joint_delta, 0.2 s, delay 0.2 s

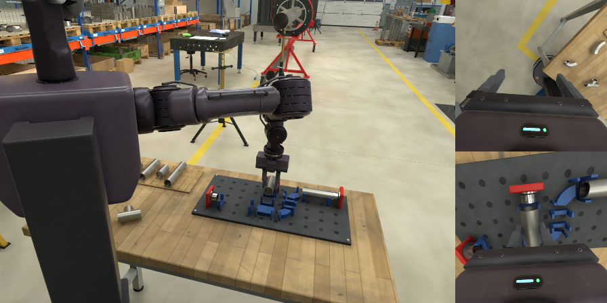R joints 70 117 -96 102 -64 4 -70, 200 -601 88, 0 0 -100, -57 -82 0, 33. L joints -21 136 23 111 -68 37 136, 441 325 310, 0 0 -100, 0 -100 0, 110. Torso joints 812. Base. Camera -690 -119 713, 85 -30 -44, -32 -95 3

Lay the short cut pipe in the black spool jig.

R498494494497507499498490 B500500500
